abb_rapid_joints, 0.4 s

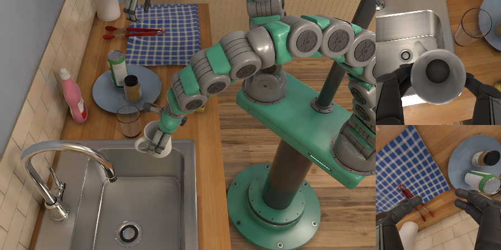R joints 58 5 -1 17 4 32 -77, 343 -624 1138, 3 1 -100, 94 35 3, 60, tips 0 -39 137, 12 38 139, -12 38 139. L joints -17 9 -13 18 36 20 58, 604 -201 1040, 23 -32 -92, -80 -60 1, 69, tips 0 44 145, 12 -42 146, -12 -43 146. Camera 932 310 1847, -41 -47 -78, -75 66 0
T_ROB_R: MoveAbsJ [57.7,5.3,-1.3,17.2,4.3,31.6,-76.8], vmax, fine, tool0;
T_ROB_R: g_MoveTo 59.7;
T_ROB_R: Set_thumb [0.0,-38.8,137.4];
T_ROB_R: Set_index [11.5,38.2,138.6];
T_ROB_R: Set_middle [-11.5,38.0,139.1];
T_ROB_L: MoveAbsJ [-16.6,9.2,-12.8,17.6,35.8,20.0,57.8], vmax, fine, tool0;
T_ROB_L: g_MoveTo 69.1;
T_ROB_L: Set_thumb [0.0,44.0,145.1];
T_ROB_L: Set_index [11.5,-41.8,146.3];
T_ROB_L: Set_middle [-11.5,-42.6,146.3];

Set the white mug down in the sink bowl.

T_ROB_R: Set_thumb [0.0,-39.6,137.4];
T_ROB_R: Set_index [11.5,38.6,138.5];
T_ROB_R: Set_middle [-11.5,37.8,139.5];
T_ROB_L: MoveAbsJ [-8.9,13.3,-14.9,13.2,30.3,20.4,71.4], vmax, fine, tool0;
T_ROB_L: g_MoveTo 54.5;
T_ROB_L: Set_thumb [0.0,8.9,136.4];
T_ROB_L: Set_index [11.5,-13.1,140.5];
T_ROB_L: Set_middle [-11.5,-12.8,140.5];
